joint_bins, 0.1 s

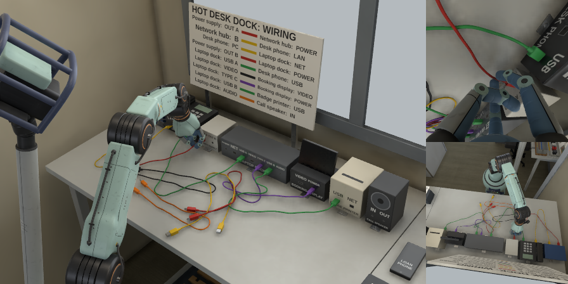R joints -25 27 70 -15 56 31, 612 235 42, 28 0 -96, 96 0 28, 15, tips 0 29 102, 9 1 146, -9 -1 145. Torso joints 41. Base. Camera -495 -911 1179, 59 56 -58, 65 -75 -7

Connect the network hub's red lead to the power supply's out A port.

128 128 128 128 128 128 49 128 128 128 128 129 128 128 130 128 128 128 128 128
